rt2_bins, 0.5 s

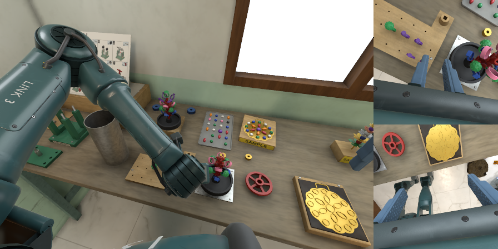R 377 -299 286, 0 0 -100, 0 -100 0, 110. L 377 101 108, 53 15 -83, 29 -96 2, 26. Base. Head 16 41. Camera 110 23 547, 72 20 -66, 27 -96 0

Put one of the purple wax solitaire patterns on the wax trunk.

0 128 128 128 128 128 128 0 124 142 99 131 127 79 195 128 128 128 128 128
